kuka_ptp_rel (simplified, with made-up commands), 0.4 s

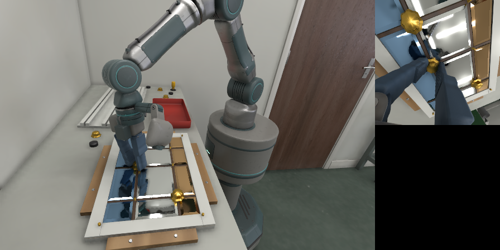R joints -34 34 92 13 58 -27, 480 363 32, -15 12 -98, -79 58 19, 22. Torso joints 44. Base. Camera 440 808 405, -17 -86 -48, -99 15 8

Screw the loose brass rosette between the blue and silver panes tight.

PTP_REL {A1 0.19, A2 -1.13, A3 2.06, A4 1.24, A5 -3.73, A6 13.90}
GRIP(0.5)
